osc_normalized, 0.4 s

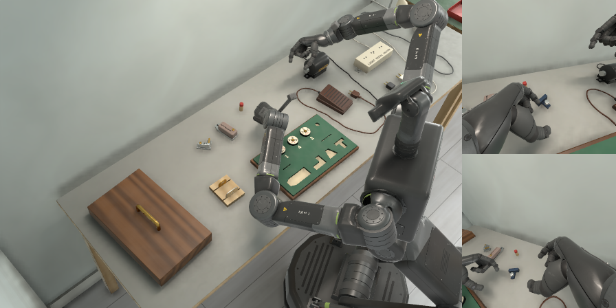R 483 -421 182, 14 69 -71, 98 -20 0, 33, tips 15 13 124, 14 80 125, 6 44 74, -10 40 66, -21 39 60. L 498 -217 77, -21 -54 -82, -93 37 0, 33, tips 15 -13 125, 15 -80 125, 6 -43 74, -10 -40 66, -21 -39 60. Base. Camera 191 958 1406, 23 -56 -80, -91 -41 3

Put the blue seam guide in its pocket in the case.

[0.000, 0.000, 0.000, 0.000, 0.000, 0.000, 0.30, 0.000, 0.000, 0.000, 0.000, 0.000, 0.000, 0.000, 0.000, 0.000, 0.000, 0.000, 0.000, 0.000, 0.000, 0.000, 0.154, -0.067, -0.001, 0.001, 0.010, 0.430, 0.31, 0.000, 0.000, 0.000, 0.000, 0.000, 0.000, 0.000, 0.000, 0.000, 0.000, 0.000, 0.000, 0.000, 0.000, 0.000, 0.000, 0.000, 0.000]
